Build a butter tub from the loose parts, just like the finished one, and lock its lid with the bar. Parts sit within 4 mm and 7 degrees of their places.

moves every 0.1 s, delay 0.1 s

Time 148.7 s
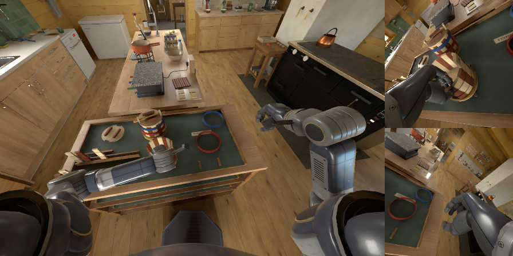C552 R567598329500598521501479598023t515528624i524566625m507566625r490540566l478539559e602615259 L464660321501600499552499414006t515463625i524442625m506443625r490458556l478459551e403612273 E500552

L500489499t500504500i500496500m500496500
L498477499500501500500t500507500i500493500m500493500r500500503l500500502
L481476502500503500500i500495500r500501504l500501503
L459484505500505500500r500503504l501502506e463475479
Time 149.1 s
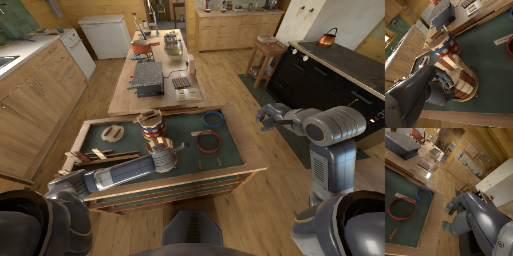C552 R567598329500598521501479598023t515528624i524566625m507566625r490540566l478539559e602614259 L464655321501600499551499414016t514468625i524438625m506438625r490458557l478459551e403612274 E500552

L444493506500506500500r500501505e453467464
L437498507500506500500l500500503e456465455
L436500508500506500500r500500504l500500502e462464453
L436500508500506500500r500500502l500500502e471464455
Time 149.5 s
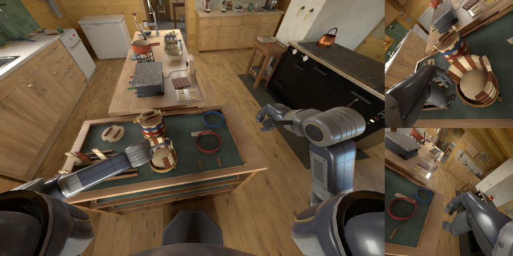C552 R567598329499598521501479598023t515528624i524566625m507566625r490540566l478539559e602615258 L443651324500600499544499410023t514472625i524435625m506434625r490459563l479460557e386600260 E500552

L437499508500506500500r500500502e478465459
L438499508501507500500r500500502e484465465
L438499509501507500500e488465473
L437499508500506500500e491465482
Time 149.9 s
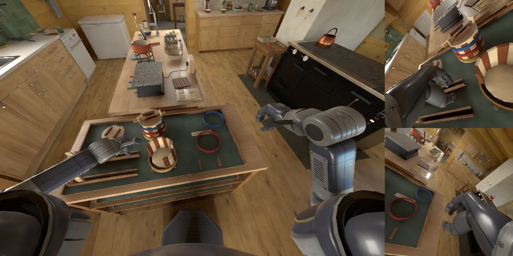C552 R567598329500598521501479598023t515528624i524566625m507566625r490540566l478539559e602614259 L415651328500600499535499406023t514472625i524435625m506434625r490459565l478460559e376584242 E500552

L437499508500506500500e493464491
L438500508500506500500e495465501
L440500508501506500500e497472506
L443499508501506500500e498481507
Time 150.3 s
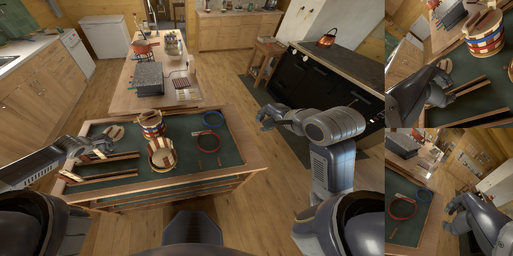C552 R567598329500598521501479598023t515528624i524566625m507566625r490540566l478539559e602615259 L387651332500600498526498404023t514472625i524435625m506434625r490460566l478460559e373568238 E500552

Re500500501 L452505507501506500500
L465515505501506500500
L481523502
L494525499500502500500
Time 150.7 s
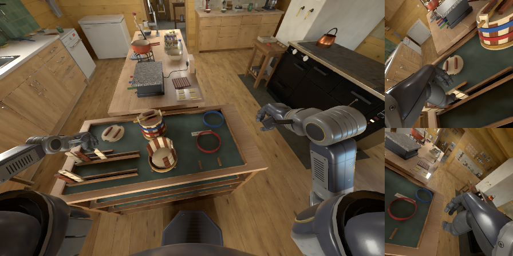C552 R567598329500598521501479598023t515528624i524566625m507566625r490540566l478539559e602614259 L366654335500600499518499402023t514472625i524435625m506434625r490460566l478460559e373567240 E500552

L500517499
L502507499
hold
hold
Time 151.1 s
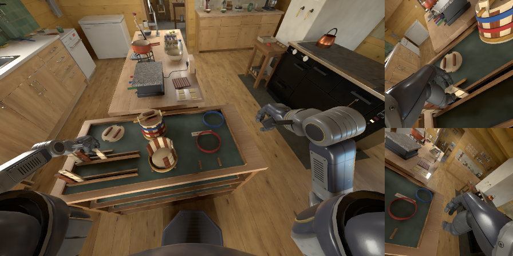C552 R568598329500598521501479598023t515528624i524566625m507566625r490540566l478539559e602615259 L364662335500600499516499401023t514472625i524435625m506434625r490460566l478460559e374574241 E500552

hold
hold
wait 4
Lt501494500i500505500m500505500
L501499499
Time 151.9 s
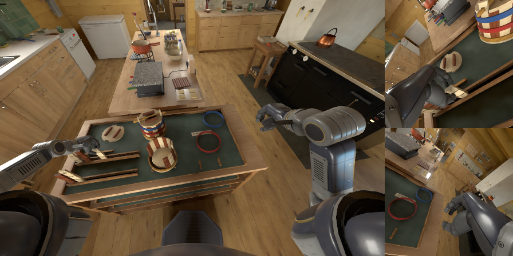C552 R567598329500598521501479598023t515528624i524566625m507566625r490540566l478539559e602615259 L364662335500600499516499401023t514472625i524435625m506434625r490460566l478460559e374574241 E500552

Lt500494500i500505500m500505500
Lt500495500i500505500m500505500
Lt500495500i500505500m500505500
Lt500495500i500505500m500505500
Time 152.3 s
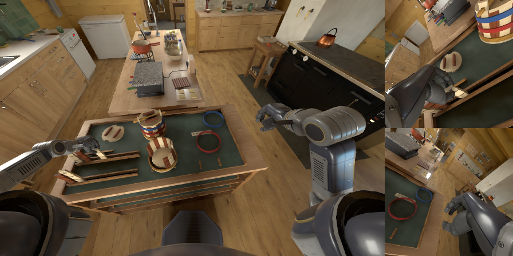C552 R567598329500598521501479598023t515528624i524566625m507566625r490540566l478539559e602615259 L364662335500600499516499401009t515465625i524441626m506441626r490460566l478460559e374574242 E500552

Lt500499500i500502500
Lt500494498i499502499m500502499r500500499
Lt501490496i499504498m500503497r500500497l501500498
Lt501486495i499505498m500505497
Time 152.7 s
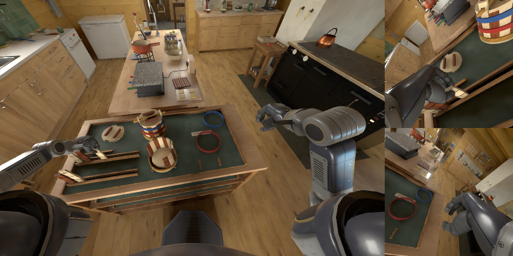C552 R567598329500598521501479598023t515528624i524566625m507566625r490540566l478539559e602615259 L364662335500600499516499401007t515465625i524443626m506443626r490460566l478460559e374574242 E500552

L501496499t501488496i499506498r500500497l501500497
L501485499r500500497
L502474499l500500498
L507466498r500500497l500500498e497472496
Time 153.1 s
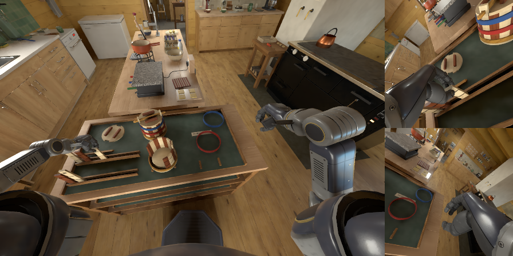C552 R568598329500598521501479598023t515528624i524566625m507566625r490540566l478539559e602615259 L364658335500600499516499401005t515463624i524443625m506443625r490460562l479460556e374572241 E500552

L516465495e498469494
L535477491r500499497l500499498e499473495
L552492487e500482497
L560500485500501500500r500499497l500499498
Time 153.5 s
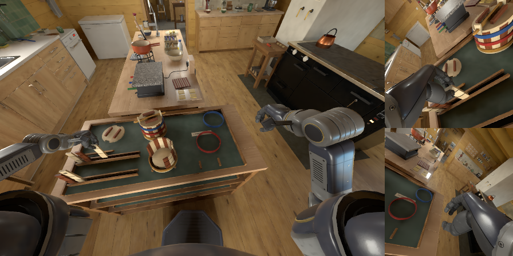C552 R568598329500598521501479598023t515528624i524566625m507566625r490540566l478539559e602615258 L375648333500600499516499401005t515463624i524443625m506443625r490459559l479460553e373561238 E500552

L561500486
L560499486
L559499486500501500500r500499499l500499499
L558499486e503529504
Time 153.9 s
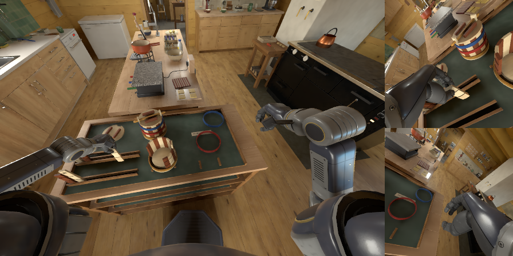C552 R567598329500598521501479598023t515528624i524566625m507566625r490540566l478539559e602614259 L401647327500600499515499401005t515463624i524443625m506443625r490459557l478459552e373566235 E500552

L559499486e504530511
L560499486r499499499e505531518
L560499486500501500500e508533524
L559499486e512535531
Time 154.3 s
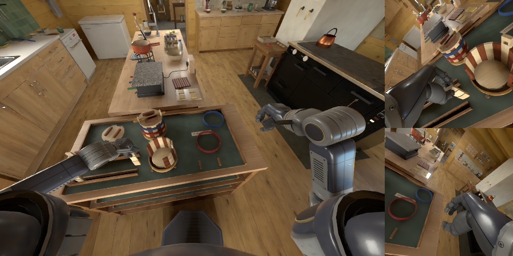C552 R567598329500598521501479598023t515528624i524566625m507566625r490540566l478539559e602615259 L427647321500600499515500401005t515463624i524443625m506443625r490458556l478458551e375580239 E500552

L559500485500501500500e516536536
L557500485e522536540
L551502487e524534538
L533511491e519524524
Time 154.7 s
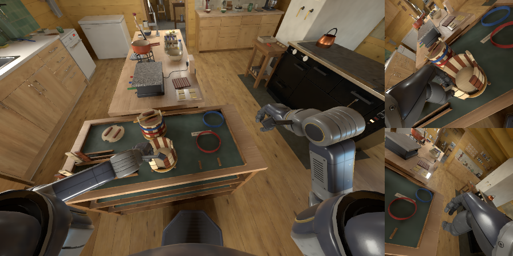C552 R567598329500598521501479598023t515528624i524566625m507566625r490540566l478539559e602615259 L452647316500600500513500401005t515463624i524443625m506443625r490457556l478458551e382595253 E500552

L514517495500501500500
L502512498
hold
hold
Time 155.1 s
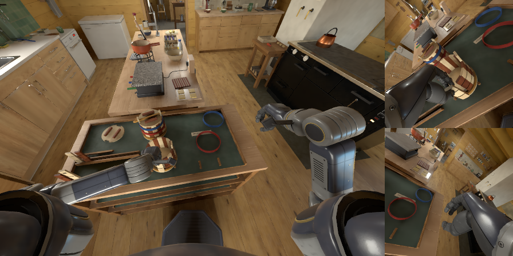C552 R567598329500598521501479598023t515528624i524566625m507566625r490540566l478539559e602615259 L458652314500600500513500401005t515463624i524443625m506443625r490457556l478458551e387602259 E500552

L500499499
hold
hold
hold
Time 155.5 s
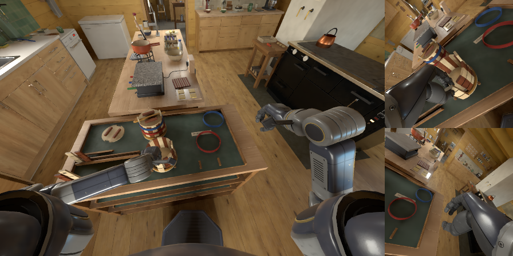C552 R567598329500598521501479598023t515528624i524566625m507566625r490540566l478539559e602615259 L458652314500600500513500401005t515463624i524443625m506443625r490457556l478458551e387602259 E500552

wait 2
L498500500504499499500
L497501501509499499500
L498502502509500500500
L500502502506500500500
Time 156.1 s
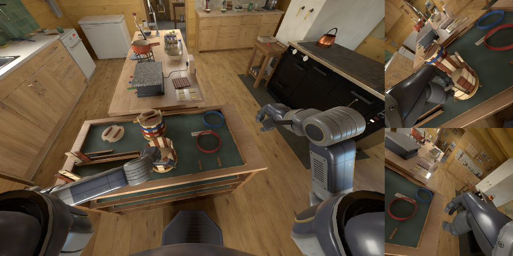C552 R567598329500598521501479598023t515528624i524566625m507566625r490540566l478539559e602615259 L457652315501600506513506401005t515463624i524443625m506443625r490457556l478458551e386602256 E500552

L500503502503500500500
L500504500502500500500
L500504499
L500503498
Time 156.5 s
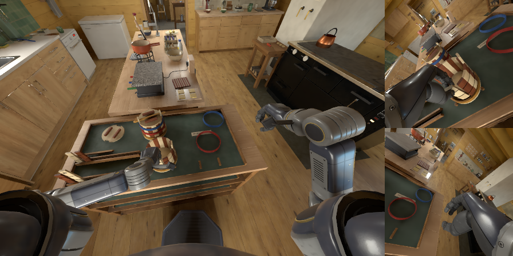C552 R567598329500598521501479598023t515528624i524566625m507566625r490540566l478539559e602615259 L457654316500599512513512402005t515463624i524443625m506443625r490457556l478458551e386602255 E500552

L501502496499499500500
L501502495
L501504500497498500500
L501508506494497499500
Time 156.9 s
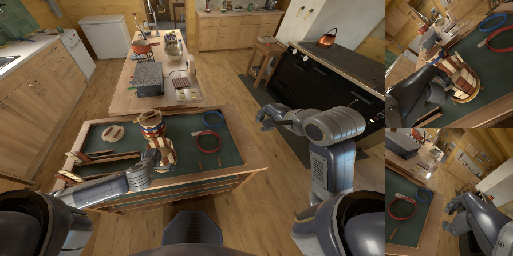C552 R567598329500598521501479598023t515528624i524566625m507566625r490540566l478539559e602615259 L457655315500599511514511402005t515463624i524443625m506443625r490457556l478458551e387603255 E500552

L501510508494497499500
L501509507495498499500
L500506504
L500503500499499500500
